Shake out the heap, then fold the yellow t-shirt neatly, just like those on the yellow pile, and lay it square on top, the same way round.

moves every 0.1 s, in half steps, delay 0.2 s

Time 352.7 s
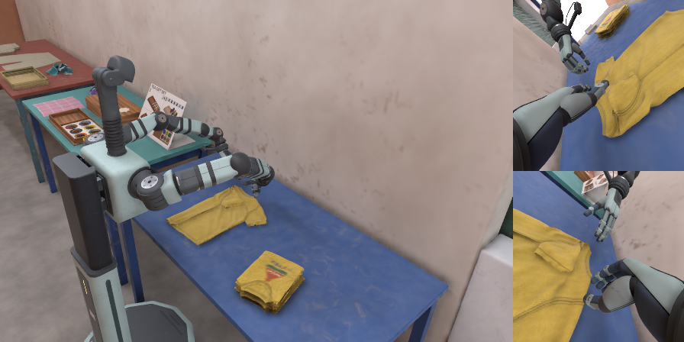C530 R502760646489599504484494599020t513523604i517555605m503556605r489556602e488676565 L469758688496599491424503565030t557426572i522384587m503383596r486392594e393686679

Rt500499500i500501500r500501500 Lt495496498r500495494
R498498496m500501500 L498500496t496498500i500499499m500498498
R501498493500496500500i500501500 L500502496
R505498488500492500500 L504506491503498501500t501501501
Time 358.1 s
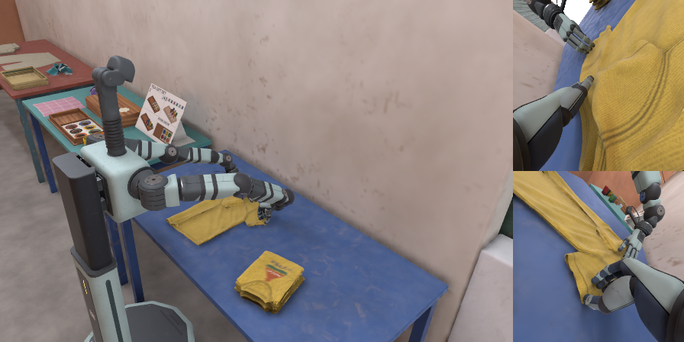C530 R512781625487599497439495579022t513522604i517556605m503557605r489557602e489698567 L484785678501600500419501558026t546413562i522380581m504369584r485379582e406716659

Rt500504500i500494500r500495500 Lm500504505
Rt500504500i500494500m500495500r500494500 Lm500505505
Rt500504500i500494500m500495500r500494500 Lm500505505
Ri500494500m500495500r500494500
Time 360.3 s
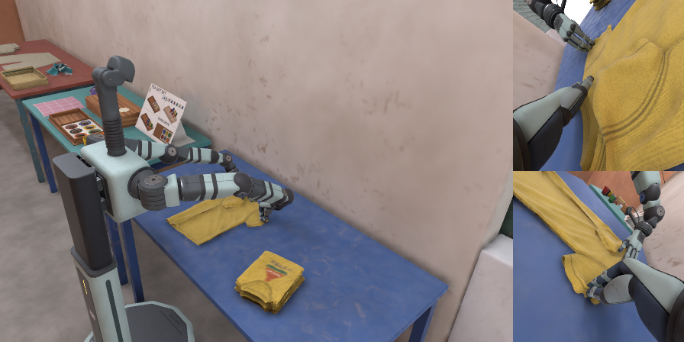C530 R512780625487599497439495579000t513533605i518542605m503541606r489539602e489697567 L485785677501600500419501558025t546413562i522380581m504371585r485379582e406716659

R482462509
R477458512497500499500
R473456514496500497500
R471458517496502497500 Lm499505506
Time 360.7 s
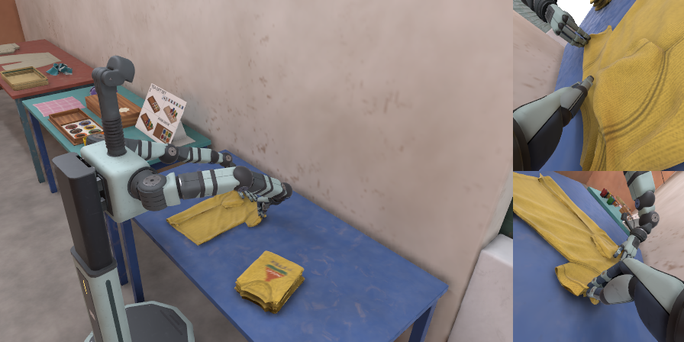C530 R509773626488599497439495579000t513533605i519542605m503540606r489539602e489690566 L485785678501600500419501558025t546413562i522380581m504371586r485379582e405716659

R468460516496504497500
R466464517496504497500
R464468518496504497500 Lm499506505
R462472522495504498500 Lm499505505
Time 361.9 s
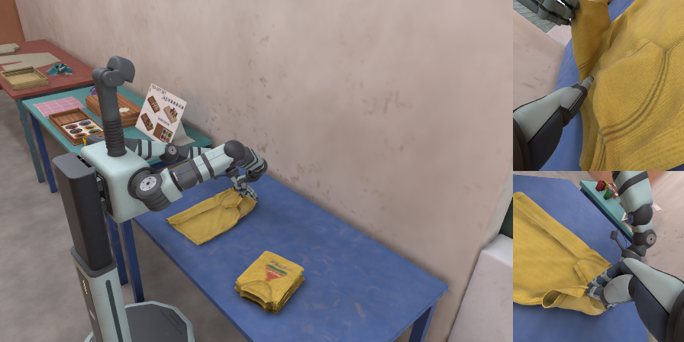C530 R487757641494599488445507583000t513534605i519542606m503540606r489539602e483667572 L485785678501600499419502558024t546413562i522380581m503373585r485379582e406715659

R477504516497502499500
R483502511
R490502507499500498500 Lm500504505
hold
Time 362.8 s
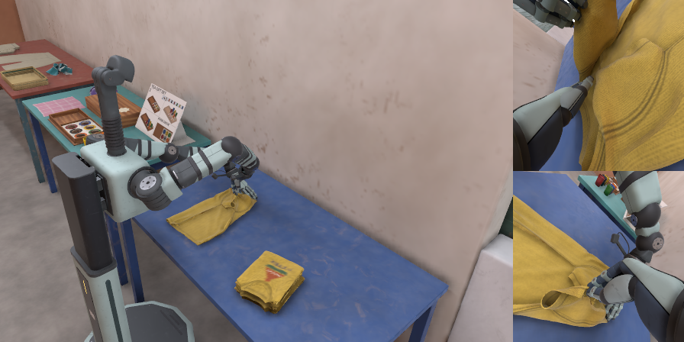C530 R481758646495599485447510584000t513534605i519542606m503540606r489539602e480667577 L484785678501600500418501558025t546413562i522380581m503372585r485379582e406716659

R500500500 Lm501504505
R502500499
hold
hold
Lm500504504
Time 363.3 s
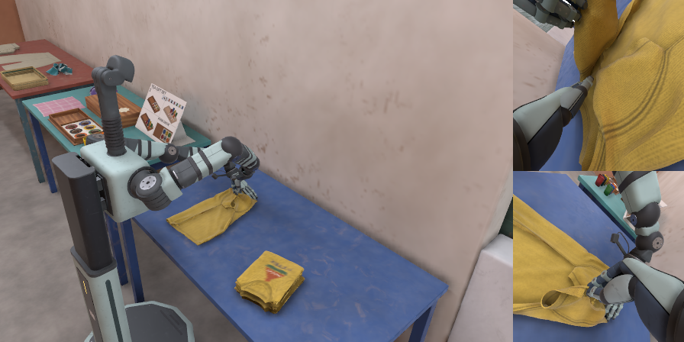C530 R481759646495599485447510584000t513534605i519542606m503540606r489539602e480667578 L485785678502600500418502558025t546413562i522380581m504371586r485379582e406716659

hold
hold
hold
hold
Lm500504504
hold
hold
hold
hold
hold
hold
hold
hold
hold
hold
Lm500504505
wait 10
Lm500505504
hold
hold
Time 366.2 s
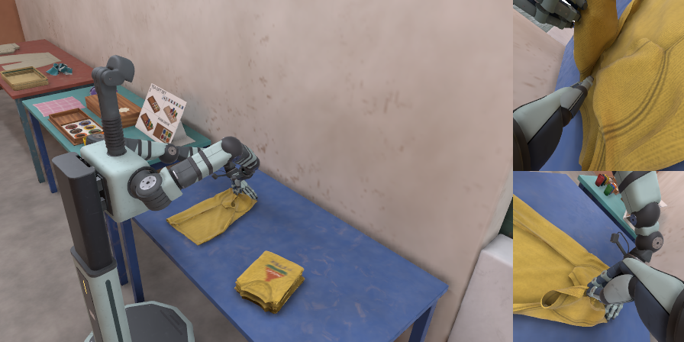C530 R481759646495599485447510584000t513534605i519542606m503540606r489539602e480667577 L485785678502600500418502558025t546413562i522380581m504371586r485379582e406716659

hold
hold
hold
Lm501504505
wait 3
Lm501505505
L488496499e501490511
L486492503m501505506e494480523
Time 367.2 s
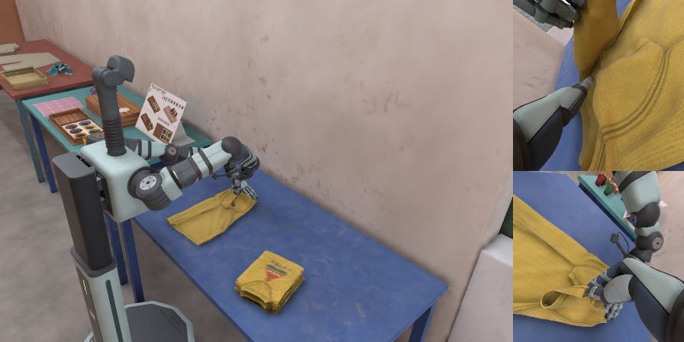C530 R481759646495599485447510584000t513534605i519542606m503540606r489539602e480667577 L485785678501600500418501558025t546413562i522380581m504371585r485379582e406716658

L481484512e492464533
L478474518m500503504e490456538
L474464520
L472460521m499497497
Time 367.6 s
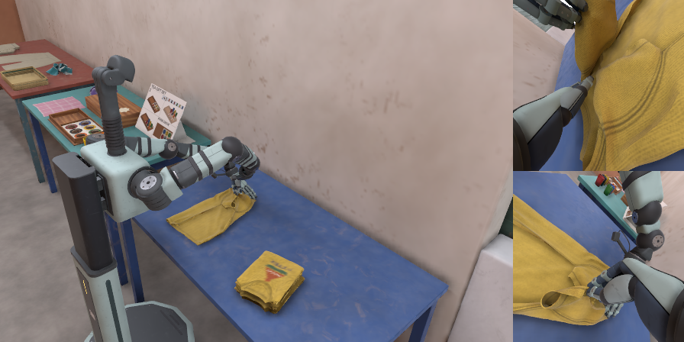C530 R481759646495599485447510584000t513534605i519542606m503540606r489539602e480667577 L483784679501600500418501558024t546413562i522380581m505373588r485379582e404711663

L471458519m499497496
L472458516498500501500
L471460513496502502500m500498498
L469462509496502500500
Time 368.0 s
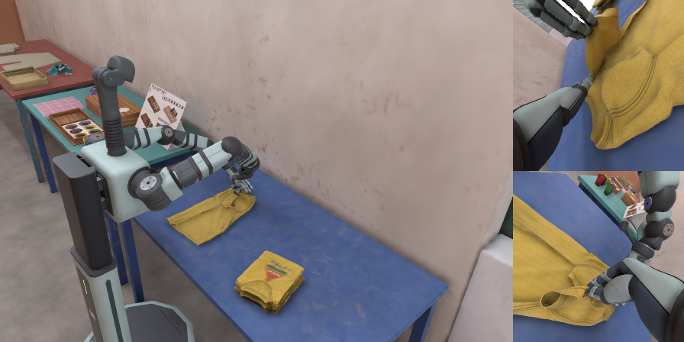C530 R481759646495599485447510584000t513534605i519542606m503540606r489539602e480667577 L478776684501600500418500558024t546413562i522380581m504373588r485379582e400698673

L464462505496502500500
L462462501496502500500
L463466498496502502500
L467470497496502502500
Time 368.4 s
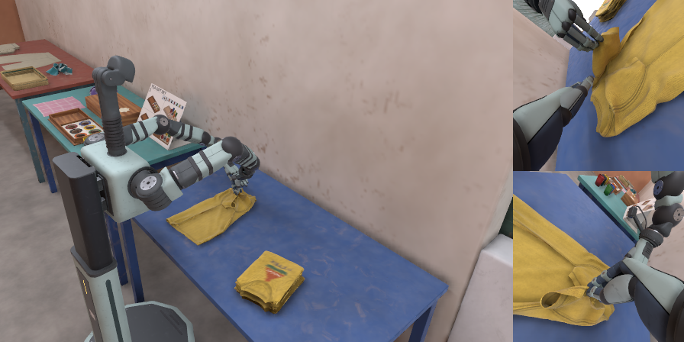C530 R481759646495599485447510584000t513534605i519542606m503540606r489539602e480667577 L472768686500600497419502559025t546413562i522380581m504371586r485379582e394689678

L475480495
L485488496498500501500
L494494496498500501500
L496496497
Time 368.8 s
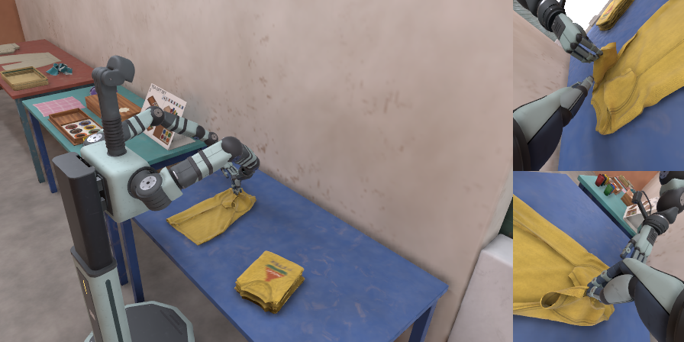C530 R481759646495599485447510584000t513534605i519542606m503540606r489539602e480667577 L466762686500600495420503560025t546413562i522380581m504371586r485379582e388681682

hold
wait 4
L497500499
hold
hold
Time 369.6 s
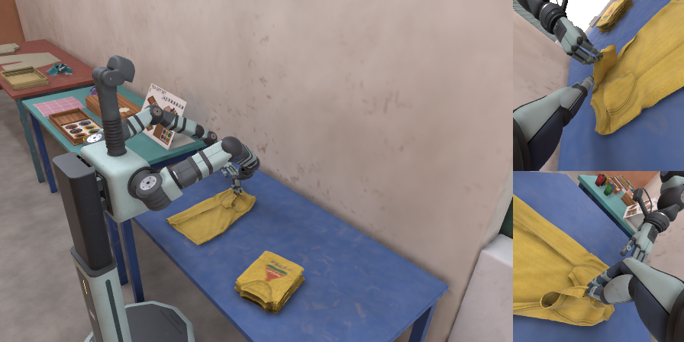C530 R481759646495599485447510584000t513534605i519542606m503540606r489539602e480667577 L465762686499600494420503560025t546413562i522380581m504371586r485379582e388680682

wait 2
Lt502501500i500501501m500499498
Lt515514508i499507508m500502502r500501502
Lt519538524i497518516m500515512r501508508
Lt503561536i496525519m500526516r502516514
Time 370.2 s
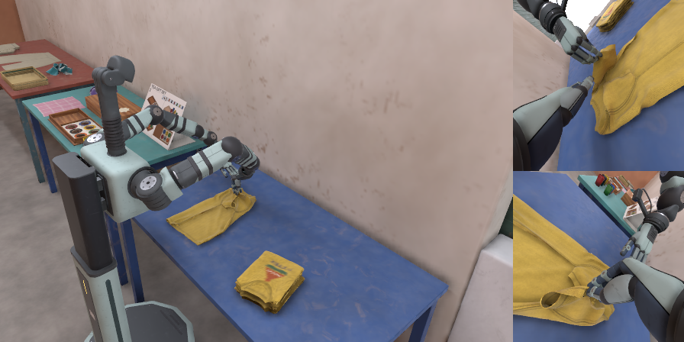C530 R481759646495599485447510584000t513534605i519542606m503540606r489539602e480667577 L465762686499600494420503560025t548414563i522380582m504372587r485379582e388681682

Lt467575534m500530513r503522515
Lt453561520i498515508m500523507r503522512
Lt460538504m500513502r502516507
Lt480518498r501508503
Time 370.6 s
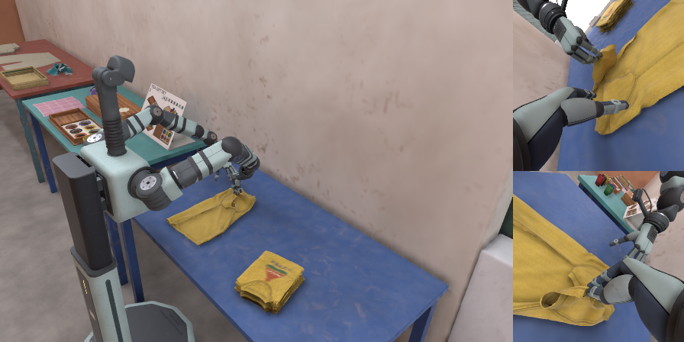C530 R481759646495599485447510584000t513534605i519542606m503540606r489539602e480667577 L465762686499600494420503560068t544484604i518405602m504402604r488398597e388681682

Lt491508498
hold
hold
L493496495t499498501i500502501m500502500r500502500
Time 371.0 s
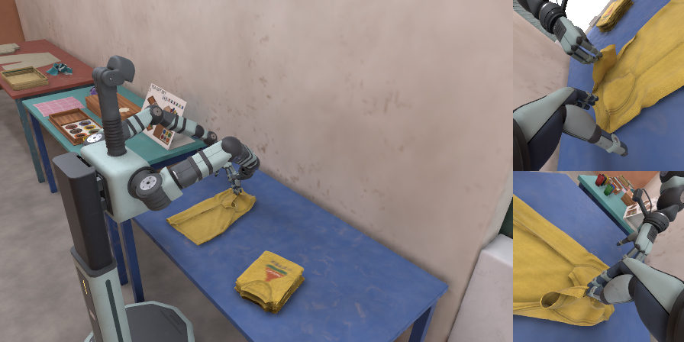C530 R481759646495599485447510584000t513534605i519542606m503540606r489539602e480667577 L465762686499600494420503560081t514510604i518411604m504410605r489410602e388681682

L488496490t499495501i500505501m500506500r500506500
L479494486t500491501i500508501m500509500r500509500
L472494480498500501500t500489501i500509500m499510500r500510500
L463492472t500491500i500510500m499510500r500510500
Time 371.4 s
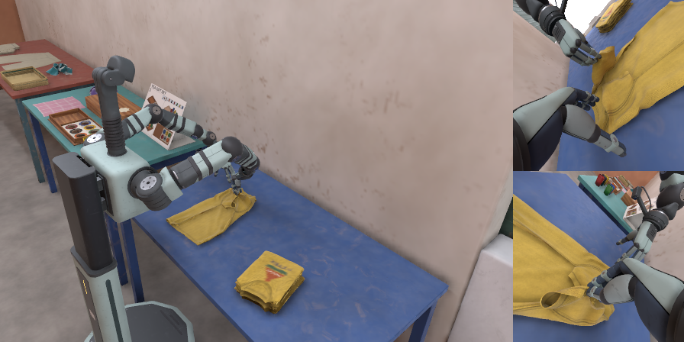C530 R481759646495599485447510584000t513534605i519542606m503540606r489539602e480667577 L464761685499600494420503560080t513508604i518415605m504415605r490414602e387679683

L457492463497498499500i500510500m500511500r500510500
L450488454497498499500t500497498i500510500m500511500r500511500
L445488445496500502500t500497499i500511500m500511500r500511500
L446490438496500502500t500493500i500511500m500511500r500511500e466474508
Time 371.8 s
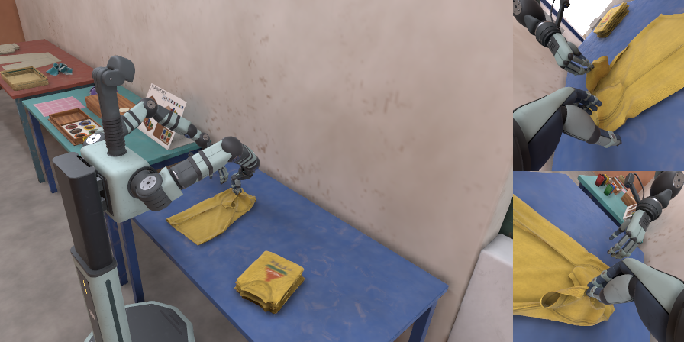C530 R481759646495599485447510584000t513534605i519542606m503540606r489539602e480667577 L456760678500600493419504559055t513496605i517428606m503428605r490427602e381673685

L449492434496498502500t500491500i500505500m500505500r500505500e468480507
L452492432t500490500i500505500m500505500r500505500
L454496431496500502500t500490500
L460498429496500500500t500492499i500508499m500504499
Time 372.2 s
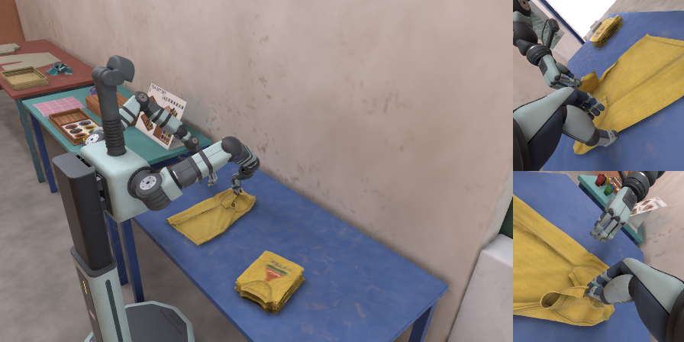C530 R481759646495599485447510584000t513534605i519542606m503540606r489539602e480667577 L444758664499600491419504558037t513489605i517439606m503439605r490438602e373667686

L466500423t500500499i500501500m500501500
L474500417497500499500t500499500
L478502412i500497500
L484504407497500499500m500499500
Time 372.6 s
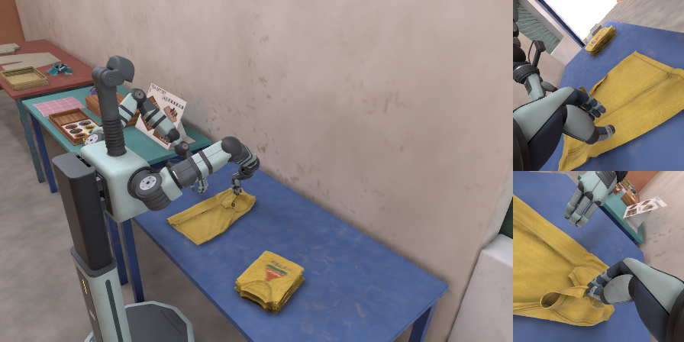C530 R481759646495599485447510584000t513534605i519542606m503540606r489539602e480667577 L436758649499599489419506558026t513482604i517444605m503442605r490441602e370663686

L491504406497500499500t500499500
L497504410497500499500e546516484
L502506411e552516478
L510508414497504499500e562514467
